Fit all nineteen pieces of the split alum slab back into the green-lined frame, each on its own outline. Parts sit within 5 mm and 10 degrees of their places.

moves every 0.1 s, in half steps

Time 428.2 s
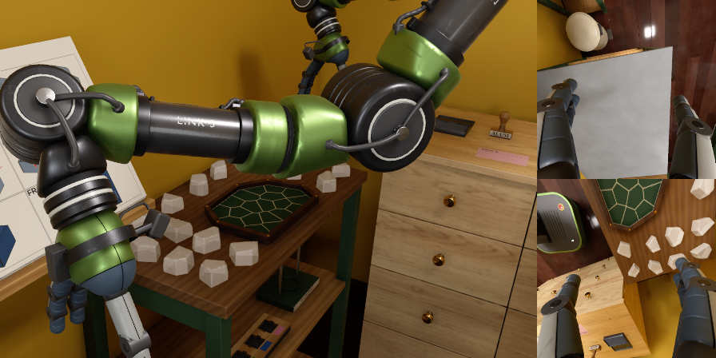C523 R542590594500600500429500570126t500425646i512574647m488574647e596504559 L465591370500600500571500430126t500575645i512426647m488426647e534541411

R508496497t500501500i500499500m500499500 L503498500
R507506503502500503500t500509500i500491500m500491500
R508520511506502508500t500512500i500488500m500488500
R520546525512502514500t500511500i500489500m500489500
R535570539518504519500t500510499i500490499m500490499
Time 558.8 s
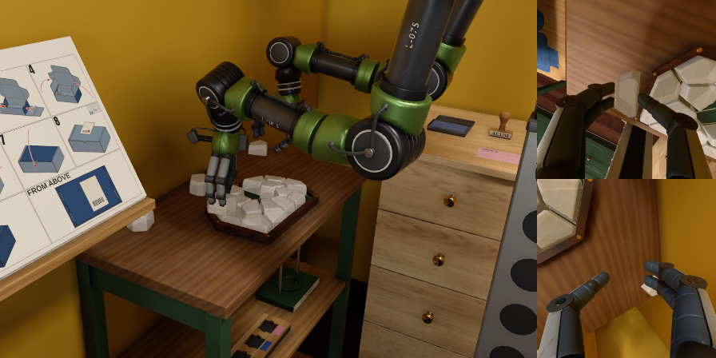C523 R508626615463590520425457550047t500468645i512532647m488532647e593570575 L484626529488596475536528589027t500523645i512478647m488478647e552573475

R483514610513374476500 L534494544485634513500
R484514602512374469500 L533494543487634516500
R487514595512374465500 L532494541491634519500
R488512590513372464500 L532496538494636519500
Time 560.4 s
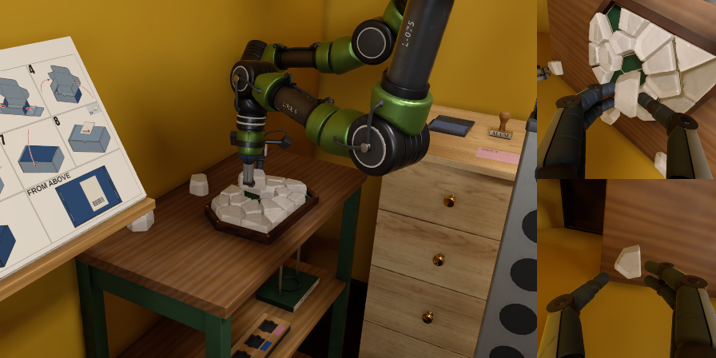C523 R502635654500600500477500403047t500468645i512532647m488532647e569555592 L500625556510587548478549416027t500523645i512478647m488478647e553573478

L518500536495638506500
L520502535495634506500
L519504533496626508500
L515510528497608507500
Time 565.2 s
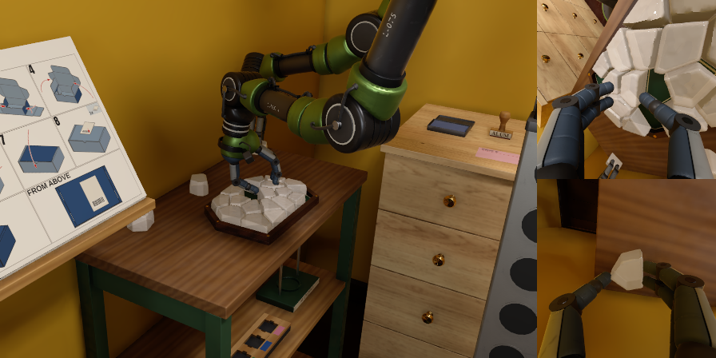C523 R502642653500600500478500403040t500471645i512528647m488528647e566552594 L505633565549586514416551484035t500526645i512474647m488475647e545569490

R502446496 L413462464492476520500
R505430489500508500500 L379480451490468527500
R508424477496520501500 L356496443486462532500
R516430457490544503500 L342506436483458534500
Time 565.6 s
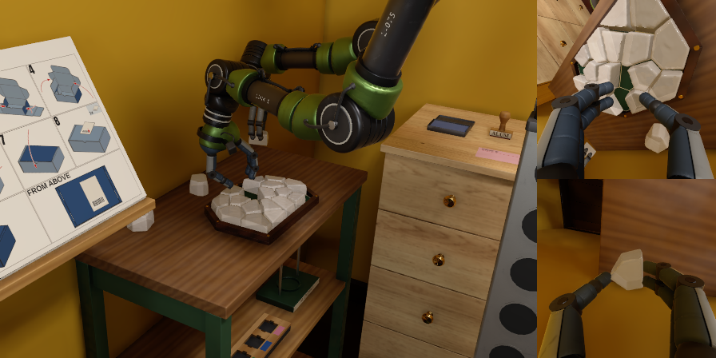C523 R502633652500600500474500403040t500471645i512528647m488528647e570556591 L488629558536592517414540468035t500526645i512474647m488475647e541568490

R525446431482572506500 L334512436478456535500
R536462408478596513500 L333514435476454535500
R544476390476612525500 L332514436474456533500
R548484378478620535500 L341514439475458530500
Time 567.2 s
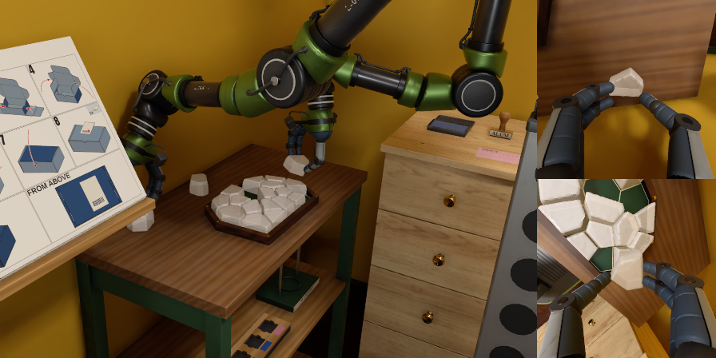C523 R528625576479594526456468584040t500471645i512528647m488528647e618574563 L438635539500600500431500428034t500526645i512475647m488475647e516554502

R516526457487532482500
R509520479493516490500
hold
hold
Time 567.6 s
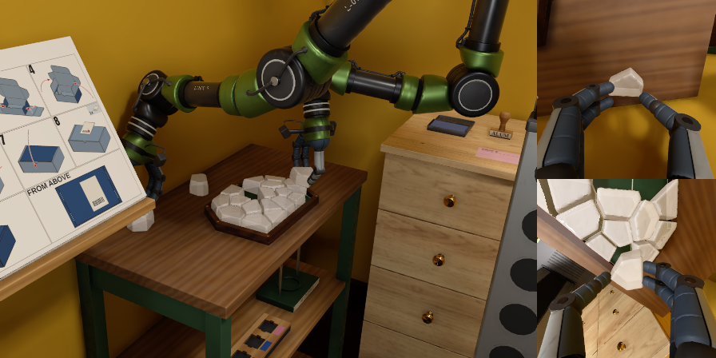C523 R531629571490597523466476591040t500471645i512528647m488528647e616574563 L438635539500600500431500428034t500526645i512475647m488475647e517554502

hold
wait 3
R501500502
hold
hold
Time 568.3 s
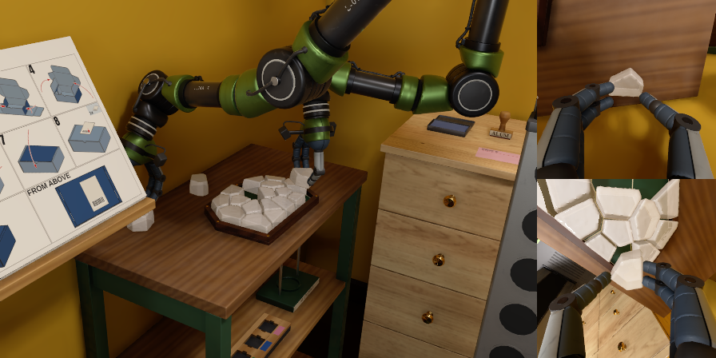C523 R531629571491597522467476591040t500471645i512528647m488528647e616574563 L438635539500600500431500428034t500526645i512475647m488475647e516554502

hold
R500500500 L501504502t500504500i500496500m500496500
R499502498501502502500 L501512502t500512500i500488500m500488500
R499508498 L500524503t500513500i500486500m500487500
R499516498500504503500 L501532502
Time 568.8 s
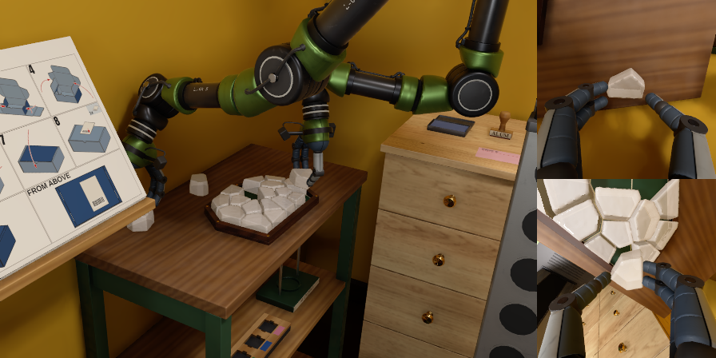C523 R530630571490597523467475591040t500471645i512528647m488528647e616574563 L438637540500600500431500428055t500537646i512465647m488465647e516553503

R499526498 L501530502
R500532500 L503524500
R502534499 L503514500
R502532499
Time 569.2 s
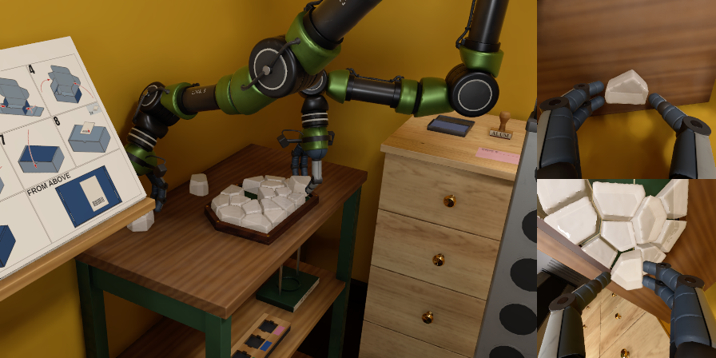C523 R530635571490597522469476592040t500471645i512528647m488528647e616574563 L438642540500600500431500428061t500540645i512461647m488462647e513550505

R502528499
R502522499
R502514499
R502508499
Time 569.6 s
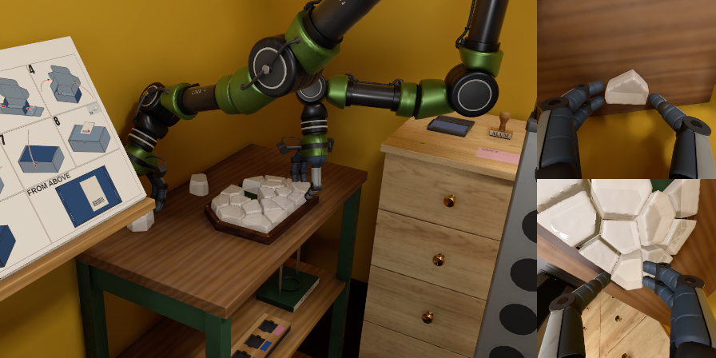C523 R530639571490597522469476592040t500471645i512528647m488528646e616574563 L438642540500600500431500428061t500540645i512461647m488462647e513550505

hold
hold
hold
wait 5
R500498500503500500500t500504499i500496499m500496499 Lt500495500i500505500m500505500
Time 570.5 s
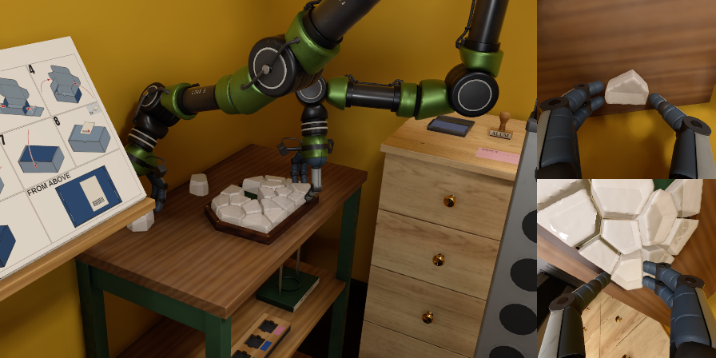C523 R530640571490597522469476592040t500471645i512528647m488528646e616574563 L438642540500600500431500428061t500540645i512461647m488462647e513550505

R501498502507500503500t500501500i500499500m500499500 L503496498
R500496503511500505500t500498500i500502500m500502500 L503496498500502500500t500495500i500505500m500505500
R500494503515500507500t500498500i500503500m500503500 Lt500495500i500505500m500505500
R501488502515500507500t500498500i500503500m500503500 Lt500499500i500505500m500505500
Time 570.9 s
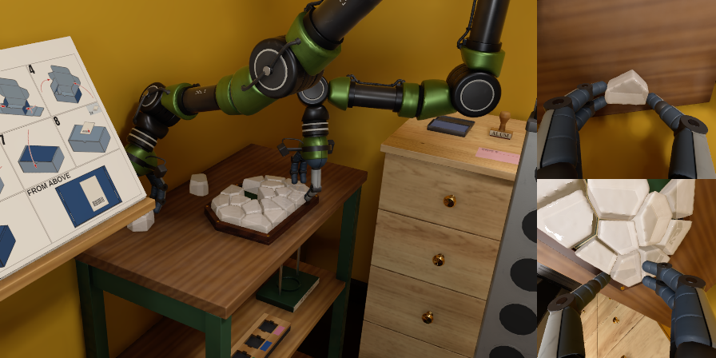C523 R530639572488595528469470590044t500469645i512530647m488530647e617574563 L438642540500600500431500428052t500535646i512466647m488466647e513550505

R501482502 Lt500498500i500501500m500502500
R501468502507496503500 Lt500494499i500504499m500504499
R498454504504490502500t500499500i500501500m500501500 L502496499t500490498i500506499m500506499
R493444515508472504500 L502488499t500489497i500507498m500507498
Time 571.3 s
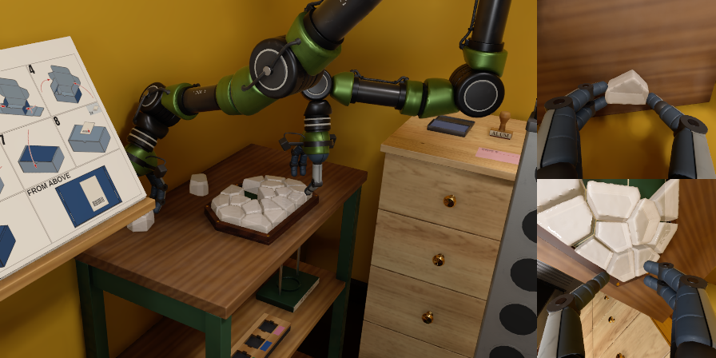C523 R529634572485594531467465588047t500468645i512532647m488532647e618574563 L438641540500600500430500428051t500534645i512466647m488467647e513550505

R486444529510448507500 L502476499t500489497i500508498m500509498
R476456549514418510500t500499500 L503456498t500489498
R468472565517394510500 L504438499502498499500i500509498
R461484577517378510500 L512426504504486499500t500490499
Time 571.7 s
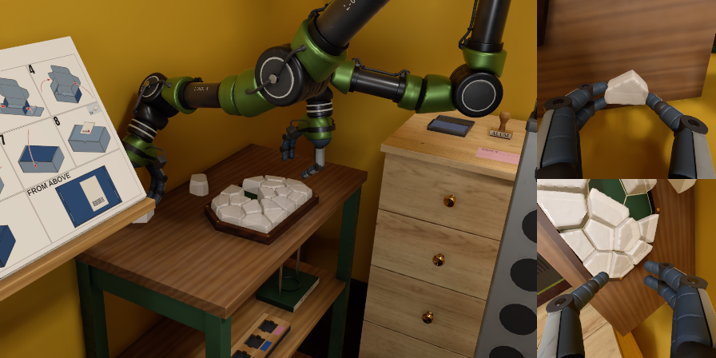C523 R525627580467590527435457563048t500467645i512532647m488532647e618574563 L438635540500600500431500428050t500534645i512467646m488467647e516553503

R459492583516372506500 L521424509509470496500
R455496588513368498500 L538436515517444493500
R451498594511368487500 L553450523526420489500
R448500596510368476500 L566468527536398489500
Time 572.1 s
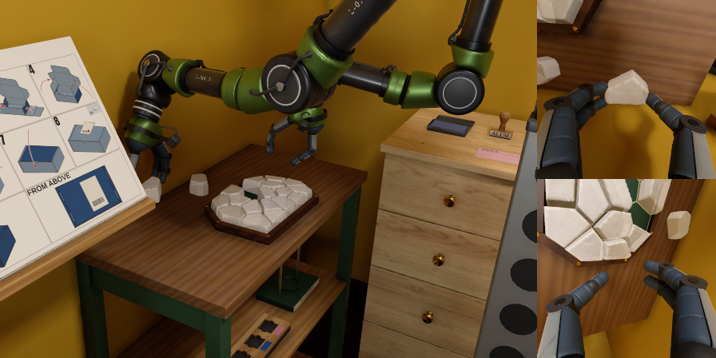C523 R516627594456589504410455502048t500467645i512532647m488532647e610574565 L444625543502599511456511411050t500534645i512467646m488467647e519556501

R443504599512368465500 L574478528542386490500
R440506599516370454500 L579484528544378496500
R439506600523372449500 L580488526544376500500
R437504598531378454500 L580490526539374507500
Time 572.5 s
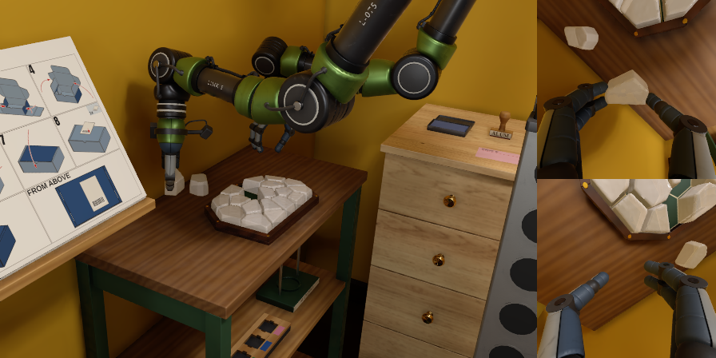C523 R507628610481598489425478438048t500467645i512532647m488532647e588569574 L456623549488594532519534408050t500534645i512467646m488467647e526562495

R441504593532388462500 L580492526533372508500
R453502575529410475500 L581492528523372508500
R466502556521434485500 L580494529515372504500
R480500531514460492500 L577496529508370497500
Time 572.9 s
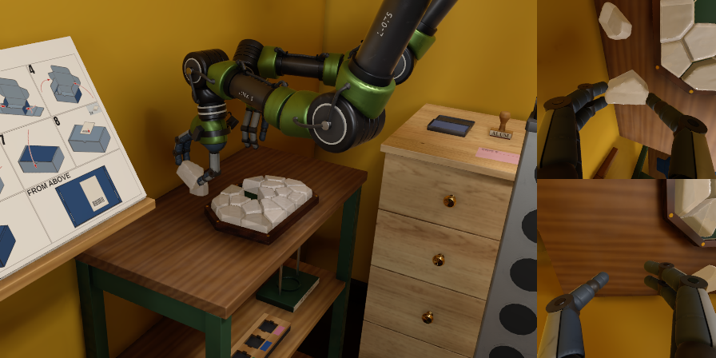C523 R500629622500600498461498408048t500467645i512532647m488532647e575563578 L467622554462589526570546446050t500534645i512467646m488467647e538568489

L573500527505370489500
L570502526503368483500
R499500498 L567504526504370478500
L565504525505370477500
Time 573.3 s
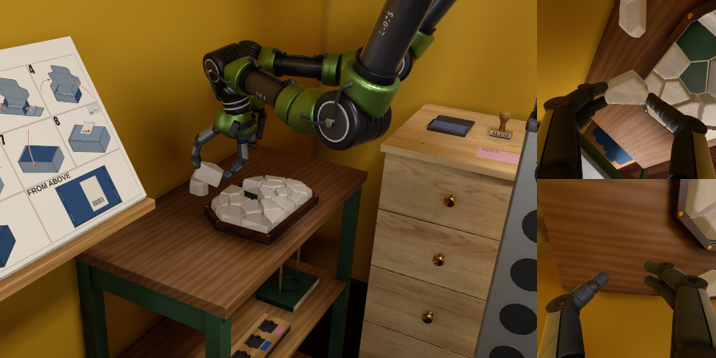C523 R499629623501600500467501406048t500467645i512532647m488532647e574562578 L478622558460592498591540508050t500534645i512467646m488467647e541568491

L562504522510370476500
L562502522512368479500
R502498499 L561502520513368484500
L561500520511366487500
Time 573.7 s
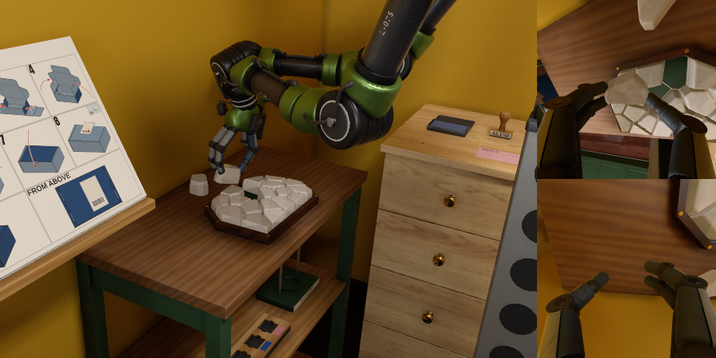C523 R499629623500600500466501406048t500467645i512532647m488532647e574562578 L487623561478596481566529569050t500534645i512467646m488467647e542568492

L560502519510368490500
L558500520508370494500
L553504519505376497500
L546508516503394498500
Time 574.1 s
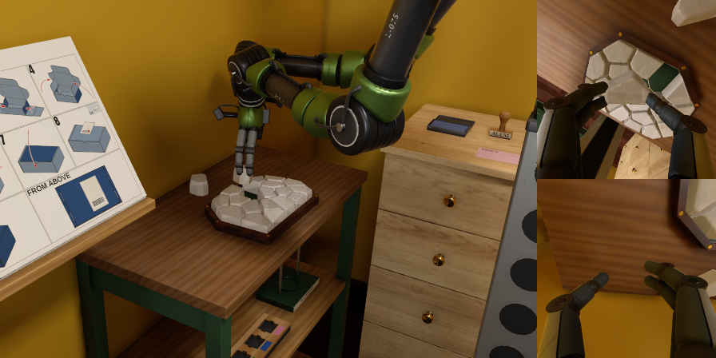C523 R499629623500600500466501406048t500467645i512532647m488532647e574562578 L497624564498597475506525597050t500534645i512467646m488467647e546570490

L536514513502416499500
L525518507502446499500
L514518502500470500500
hold
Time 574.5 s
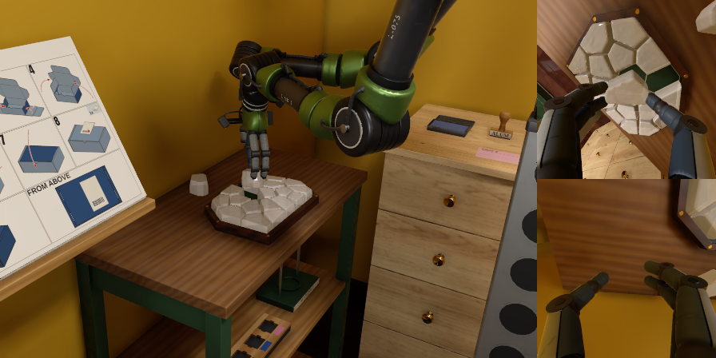C523 R499629623500600500466501406048t500467645i512532647m488532647e574562578 L501627565506597476476524594050t500534645i512467646m488467647e548570489

L502506499
hold
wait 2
L502502499503498500500
L502508499
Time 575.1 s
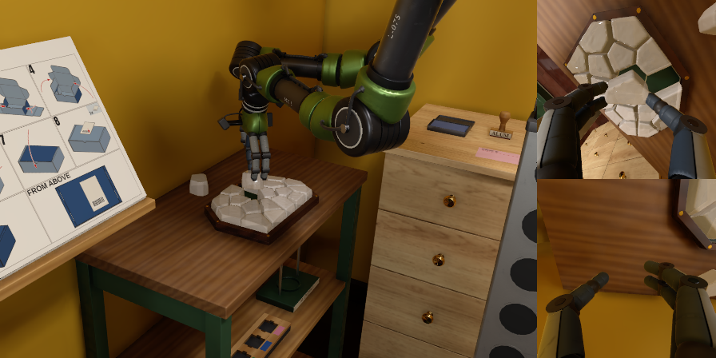C523 R499629623500600500466501406048t500467645i512532647m488532647e574562578 L500627565506597477475524594050t500534645i512467646m488467647e549570489

L502520499504498502500
L500530500
L500538497
L502542499
